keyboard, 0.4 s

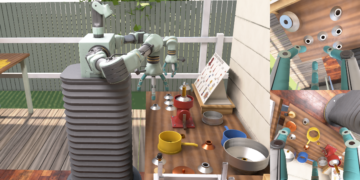R 84 510 1296, 0 100 0, 4 0 100, 142, tips 0 -82 147, 71 41 147, -71 41 147. L 261 649 1995, 0 100 0, 17 0 -99, 56, tips 0 36 147, 31 -18 147, -31 -18 147. Base. Camera 861, 0 36 93, 100 1 0

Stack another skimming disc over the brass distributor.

L> a3 f85 w35
